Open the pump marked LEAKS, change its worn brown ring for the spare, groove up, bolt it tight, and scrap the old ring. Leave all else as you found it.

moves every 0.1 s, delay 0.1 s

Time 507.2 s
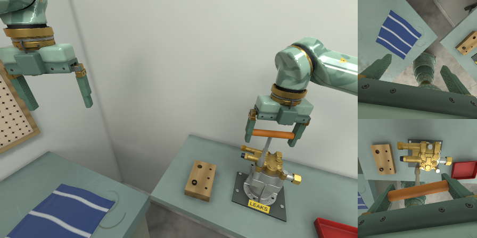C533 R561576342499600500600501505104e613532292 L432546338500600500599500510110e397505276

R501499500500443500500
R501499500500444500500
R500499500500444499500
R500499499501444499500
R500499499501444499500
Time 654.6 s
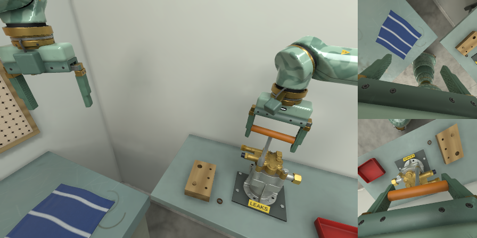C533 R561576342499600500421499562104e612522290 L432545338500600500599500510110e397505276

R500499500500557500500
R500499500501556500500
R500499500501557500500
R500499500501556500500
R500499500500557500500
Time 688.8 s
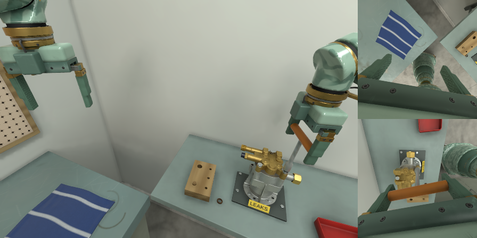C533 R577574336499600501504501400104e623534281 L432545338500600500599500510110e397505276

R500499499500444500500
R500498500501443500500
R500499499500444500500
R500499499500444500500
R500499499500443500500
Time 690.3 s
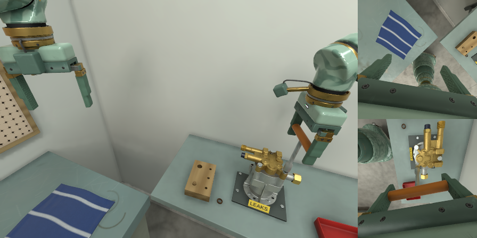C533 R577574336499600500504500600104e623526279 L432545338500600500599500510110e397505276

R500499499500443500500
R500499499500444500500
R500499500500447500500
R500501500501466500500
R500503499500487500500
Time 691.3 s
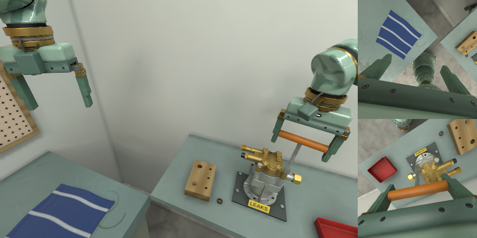C533 R577576335499600500423500563104e623526279 L432545338500600500599500510110e397505276

R499499500500522500500
R499499500500545500500
R500499500500556500500e500500500
R500499499500556501500
R500499499501556500500
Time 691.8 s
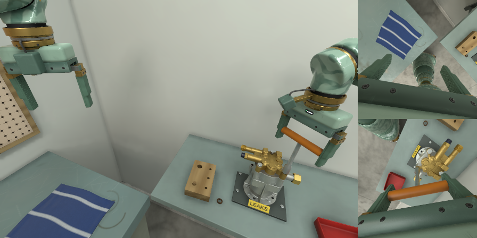C533 R577576336499600500474500596104e622526279 L432545338500600500599500510110e397505276

R499499499501556500500
R499499500500556500500
R500499500500556500500
R500499500500557501500
R500499500501557500500
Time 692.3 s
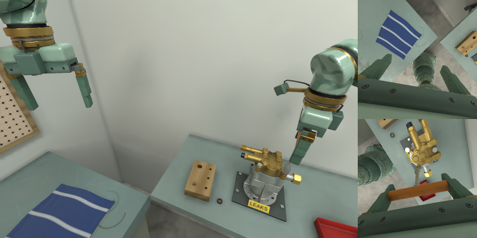C533 R577576335499600500568501573104e623528280 L432546338500600500599500510110e397505276

R499499500501557500500
R499499500501556500500
R500499500501557500500
R500499501501557501500
R500499501501556501500e501502499
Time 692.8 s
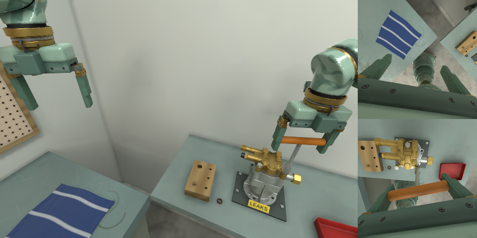C533 R577576335499600500595501470104e623532280 L432545338500600500599500510110e397505276

R500499501500557500500
R500499501500556500500
R500499501501557500500
R500499500501557500500
R500499500501557500500
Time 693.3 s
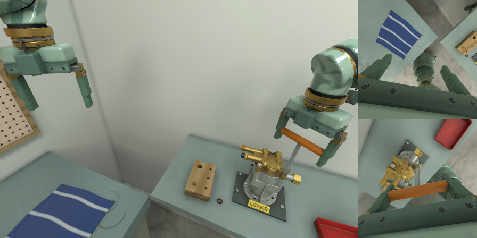C533 R577576336499600500533500406104e623533281 L432546338500600500599500510110e397505276

R500499501501556500500
R500499501501556500500
R500499501501557500500
R500499501501556500500
R500500501501557500500e499502502
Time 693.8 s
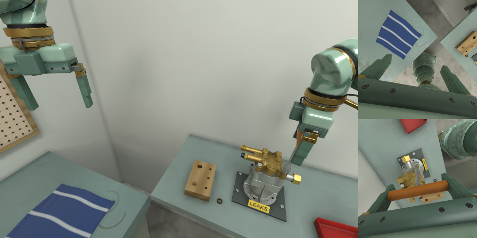C533 R576576336499600500429500429104e623537282 L432546338500600500599500510110e397505276

R500499500501552500500
R500495500501533500500
R501492500501510500500
R500494500501480500500
R500497499500457500500
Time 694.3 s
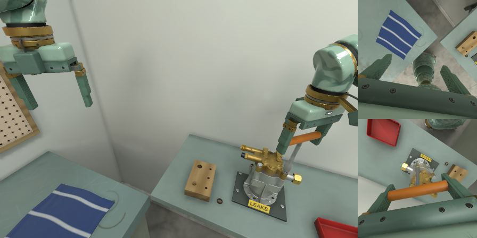C533 R577574336500600501408500460104e623537282 L432545338500600500599500510110e397505276

R500499499500446500500
R500499500500444499500
R500499499500443499500
R499499499500444499500
R500499499500444500500
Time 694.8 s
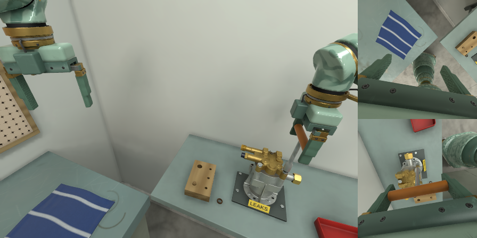C533 R577574336500600501484501401104e623534281 L432545338500600500599500510110e397505276

R500499499500443500500
R500499499500444500500
R500499499500443500500e500491497
R500499499500443500500
R500499500500444500500
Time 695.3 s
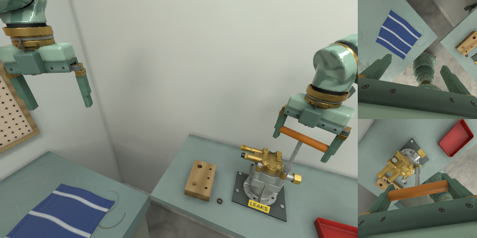C533 R577574336499600500576501435104e623531280 L432545338500600500599500510110e397505276

R500499500501443500500
R500499499501444500500
R500499499500444500500
R500499499500443500500
R500499499500444500500
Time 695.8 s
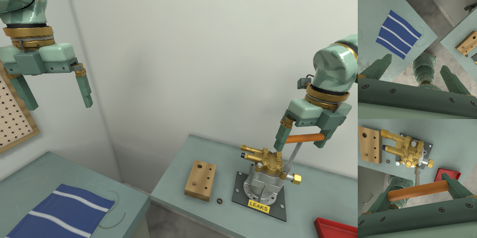C533 R577574336499600500598501521104e623529280 L432545338500600500599500510110e397505276

R500499499500443500500
R500499499500444500500
R500499500501444500500
R500499500501444500500
R500499499500444500500e498491499
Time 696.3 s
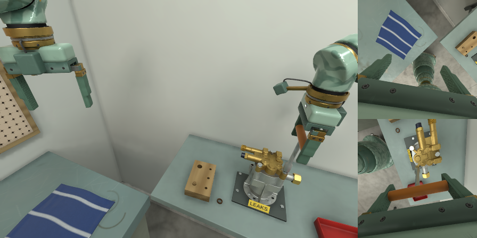C533 R577574336499600500524500597104e623527279 L432545338500600500599500510110e397505276

R500499499500443500500
R500499499500443500500
R500499500500443500500
R500499500500448500500
R500501499500466500500
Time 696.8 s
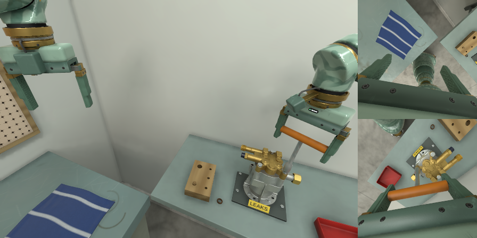C533 R577574336499600500436500577104e622525279 L432545338500600500599500510110e397505276

R500502499
R500503499500498500500
R500504500
hold
hold
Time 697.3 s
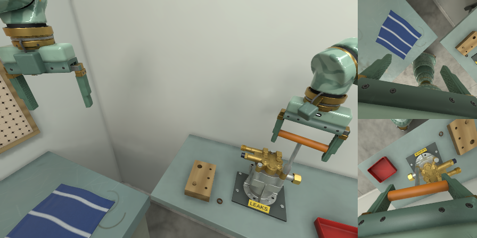C533 R577576336499600500422500563104e622525279 L432545338500600500599500510110e397505276

R500499499
R500499499501499500500
hold
R500499499500500500500
R500499500500504500500
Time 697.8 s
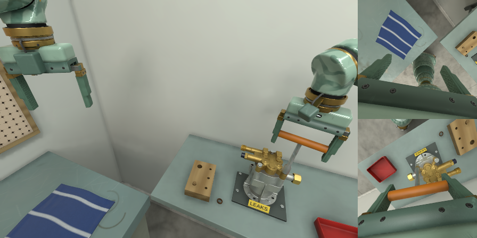C533 R577576336499600500422499563104e623525279 L432545338500600500599500510110e397505276

R499499500500523500500
R500499499500543500500
R500499499500554500500
R500499500500556500500
R499499500500557500500
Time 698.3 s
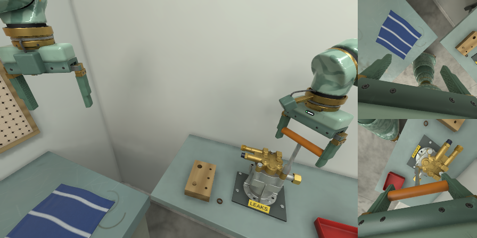C533 R577576335499600500473500596104e623526279 L432545338500600500599500510110e397505276

R499499500500556500500
R500499500501556500500e501501499
R500499500501556500500
R500499500501556500500
R500499500501556500500
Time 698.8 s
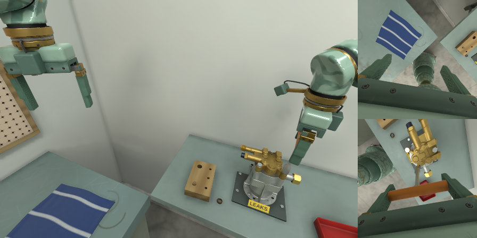C533 R577576336499600500568501574104e623528280 L432545338500600500599500510110e397505276

R500499500501557500500
R500499500501556500500
R500499500501557500500
R500499501501556500500
R500499501500557500500
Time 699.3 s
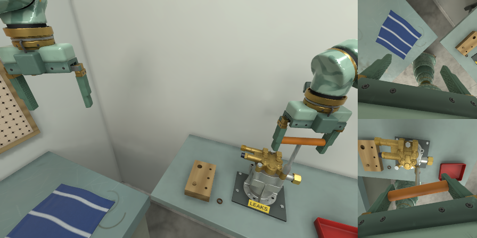C533 R577576335499600500595501470104e623532280 L432546338500600500599500510110e397505276

R500499501501556500500
R500499500501557500500e500502500
R500499500501557500500
R500499501501557500500
R500499501500556500500
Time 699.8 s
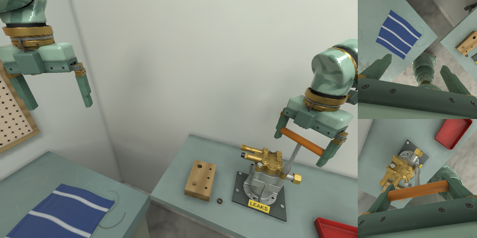C533 R577576335499600500524500403104e623533280 L432545338500600500599500510110e397505276

R500499501501557500500
R500499500501557500500
R500499500501556500500
R500499500501557500500
R500499500500557500500e499503502
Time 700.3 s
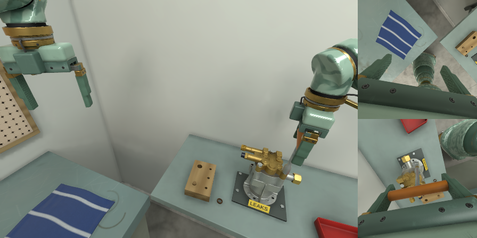C533 R577576335499600500430500429104e623537281 L432545338500600500599500510110e397505276

R501499500500553500500
R501496500501533500500
R500492500501509500500
R500493500501480499500
R500497499500457499500
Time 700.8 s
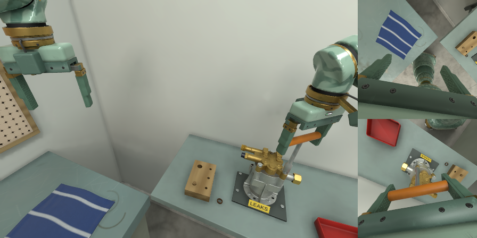C533 R577574336499600501406500467104e623537282 L432545338500600500599500510110e397505276

R500499499500445500500
R500499499499444500500
R500499500500444500500
R499499500500444500500
R500499499500444499500e500492497
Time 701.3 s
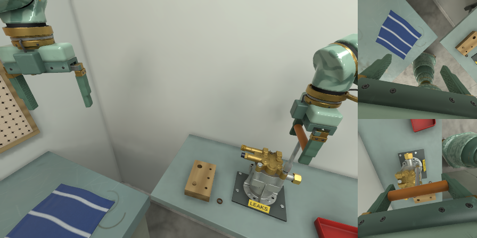C533 R577574336499600501475500403104e623534281 L432545338500600500599500510110e397505276

R500499499500444499500
R500499499500444500500
R500499499500444500500
R500499499500444500500
R500499499500443500500
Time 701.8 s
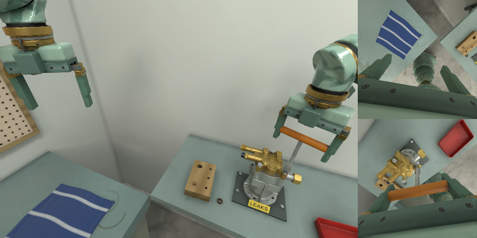C533 R577574335500600500576501435104e623531280 L432545338500600500599500510110e397505276

R500499500500444500500
R500499499500443500500
R499499499500444500500
R499499499500444501500e500494498
R500499499500444500500
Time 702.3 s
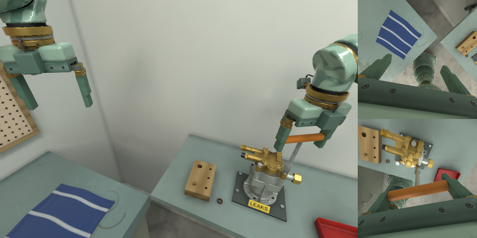C533 R576574335499600500598501521104e623529280 L432545338500600500599500510110e397505276

R500499499501443500500
R500499500501444500500
R500499500500444500500
R500499499500443500500
R500499499500444500500
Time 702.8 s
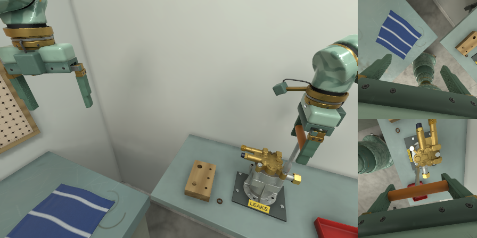C533 R577574336499600500523500597104e623527279 L432546338500600500599500510110e397505276

R501499499500443500500e499492498
R500499500500443500500
R500499500500444500500
R500500499500448500500
R500501499500466500500
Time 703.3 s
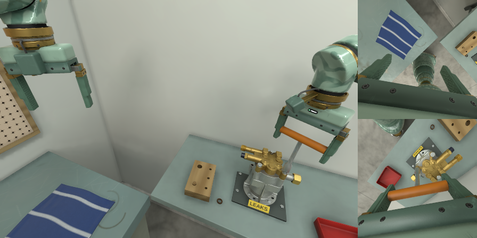C533 R577575336499600500437499578104e622525279 L432546338500600500599500510110e397505276

R500502499500487500500
R500503499500498499500
R500503499
R500502500500500500500
hold
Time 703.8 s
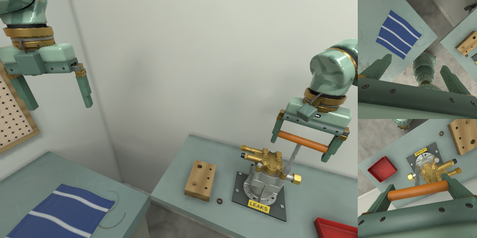C533 R577576336500600500422500563104e622525279 L432546338500600500599500510110e397505276

hold
R500499499
R500499499500503500500
R500499499500521500500
R500499499500541500500
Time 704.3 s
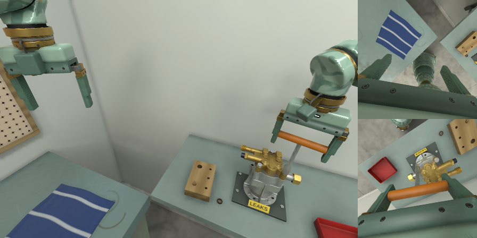C533 R577576336499600500430500571104e623525279 L432546338500600500599500510110e397505276

R500499499500552500500
R500499499500554500500
R500499499500554500500
R499499500500554500500
R499499500500554500500
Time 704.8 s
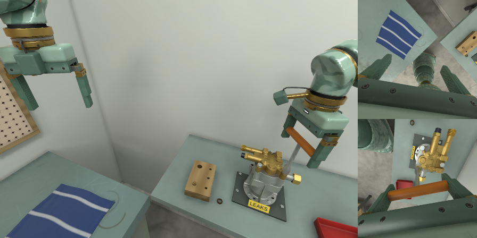C533 R577576335499600500509500600104e623527279 L432546338500600500599500510110e397505276

R499499500500554500500e501501499
R500499500501554500500
R500499500501554500500
R500499500500555500500
R500499500500554500500
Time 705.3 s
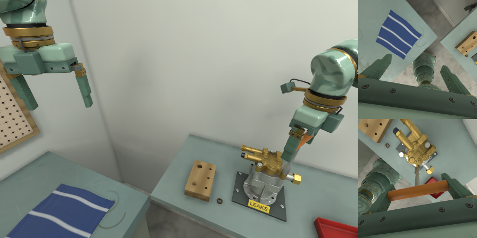C533 R577576335499600500588501548104e623529280 L432545338500600500599500510110e397505276

R500500500501554500500
R500499500501554500500
R500499500501554500500
R500499500500554500500
R500499500500555500500e500501500
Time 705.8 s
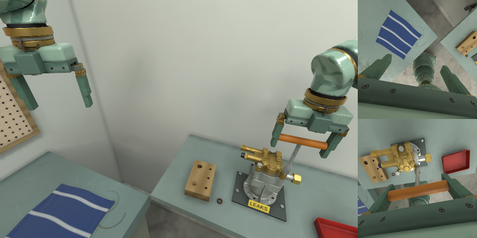C533 R577576335499600500589501454104e623532280 L432545338500600500599500510110e397505276

R500499500500554500500
R500499500501555500500
R500500500501554499500
R500499500500554500500
R500499501500551500500
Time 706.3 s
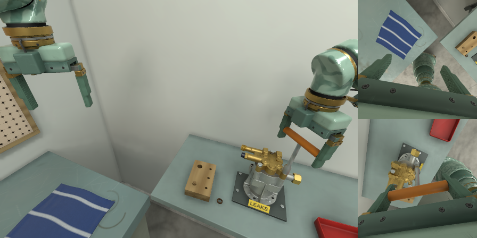C533 R577576335499600500502500400104e623534281 L432545338500600500599500510110e397505276

R500496500500533500500
R500492500501508500500
R500493500501481500500
R500497499500460500500
R500499499500449500500
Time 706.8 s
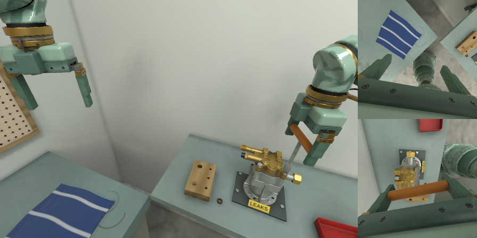C533 R577574336499600500502501400104e623533281 L432545338500600500599500510110e397505276

R500499499500448500500
R500499499501448500500e500491497
R500499499501452499500
R500499499500469500500
R500499500500488500500
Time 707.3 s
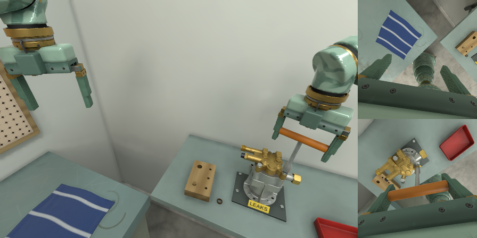C533 R577575336499600501575501433104e623531280 L432546338500600500599500510110e397505277

hold
hold
R500500498500500500500
R500501498
R500502499
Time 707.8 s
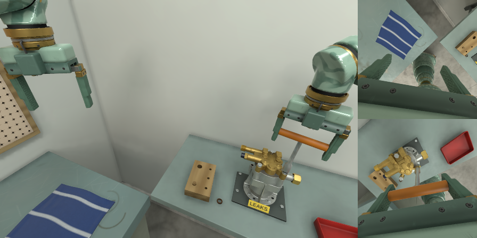C533 R577575336499600501576501435104e623531280 L432546338500600500599500510110e397505276

R500503500
R499503499
R500503499
hold
hold
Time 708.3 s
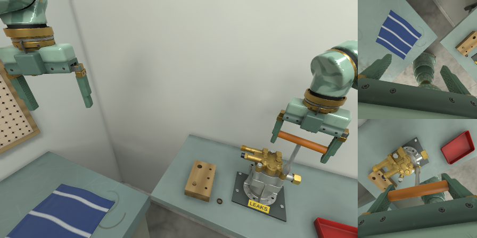C533 R577577336499600501576501435104e623531280 L432546338500600500599500510110e397505276

hold
R500499500501520500500
R500499500501540500500
R500499500500549500500
R500499500500547500500
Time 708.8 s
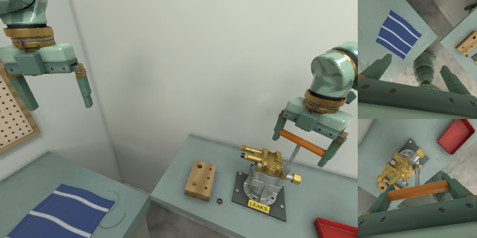C533 R577577335499600501540501408104e624533280 L432546338500600500599500510110e397505276

R500499500500538500500
R500499500501526500500
R500499500501520500500
R500499500501519500500
R500499500500515500500
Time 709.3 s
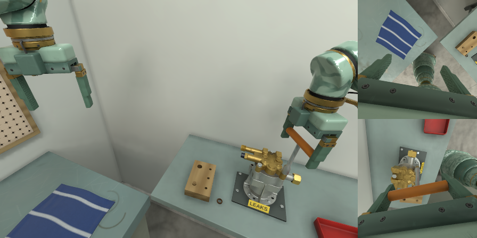C533 R577577335500600501497501400104e623534281 L432546338500600500599500510110e397505276

R500499500500511500500
R500499500501509500500
R500499500501509500500
R500499500501509500500
R500499500501509500500
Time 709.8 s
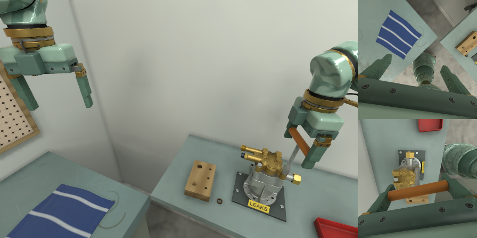C533 R576577335500600500483500402104e623535281 L432546338500600500599500510110e397505276

R500499500501509500500
R501499500500509500500
R501499500500509500500
R500499500501510500500
R500499500501510500500
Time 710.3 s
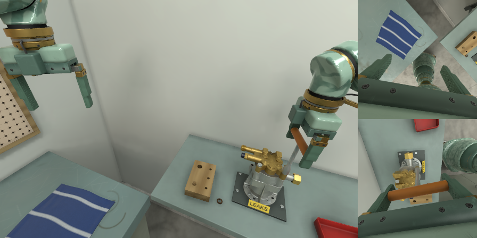C533 R577577335500600500471500404104e623535281 L432546338500600500599500510110e397505276

R500499500501509500500
R500499500501510500500
R500499500501510500500
R500499500500510500500
R500499500500510500500
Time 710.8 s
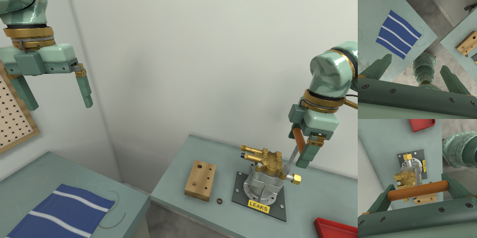C533 R576577335500600500462500408104e623535281 L432546338500600500599500510110e397505276

R500499500501510500500
R501499500501510500500
R501499500501510500500
R500499500501510500500
R500499500501510500500
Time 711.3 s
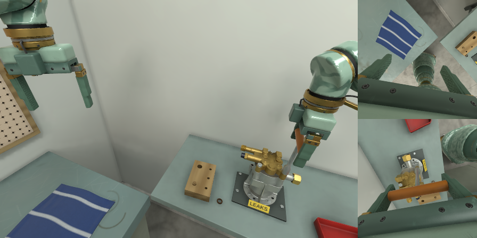C533 R577577335500600500453500412104e623536281 L432546338500600500599500510110e397505276

R500499500500500500500
hold
hold
R500499499
hold
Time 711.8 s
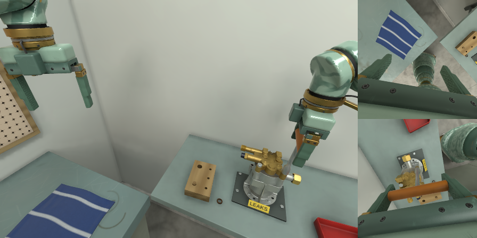C533 R577577335500600500452500412104e623536281 L432546338500600500599500510110e397505276

hold
R500499499500498500500
R500499499500495500500
R500494499500494500500
R500487500
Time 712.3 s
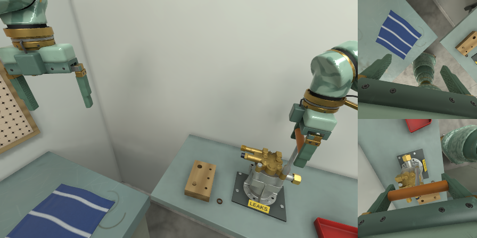C533 R577577335499600500456500410104e623536281 L432546338500600500599500510110e397505276

R500486501500494500500
R500491503500488500500
R500496514501483499500
R499498531501481499500
R499500542500480500500
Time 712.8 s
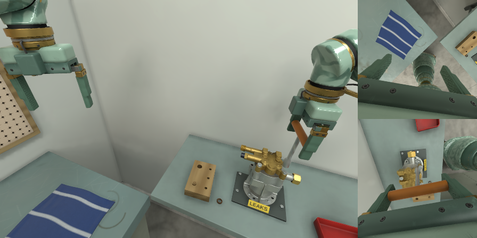C533 R576572340500600501475501403104e622533283 L432546338500600500599500510110e397505277

R499501546500480500500
R500500535501472500500
R500499516501458500500
R500499502501448500500
R500499498501445500500
